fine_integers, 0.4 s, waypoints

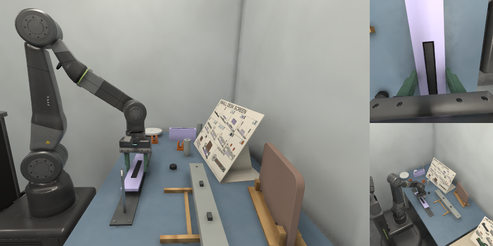R 369 32 43, 0 0 -100, -100 0 0, 55. Base. Camera 507 -652 405, 6 97 -25, 100 -6 3
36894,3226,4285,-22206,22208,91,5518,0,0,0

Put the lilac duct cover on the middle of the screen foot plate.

36878,3160,1858,-22211,22228,44,4524,17,18,-2
